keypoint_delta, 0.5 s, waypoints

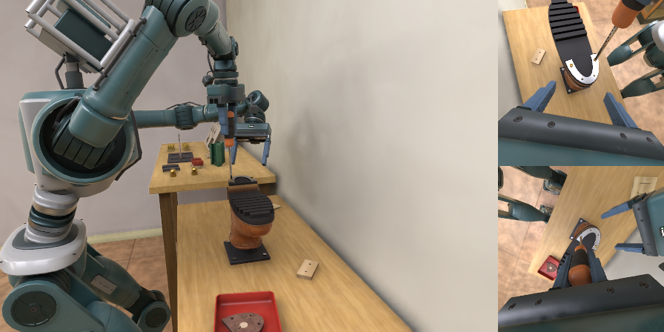R -59 106 892, 1 100 1, 56 -2 83, 27. L -9 214 975, -17 82 -55, -96 -1 30, 90. Base. Camera 469, -1 23 97, 100 3 0

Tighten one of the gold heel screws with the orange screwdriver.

R501495500521499520476500481 L500500500 B500500500
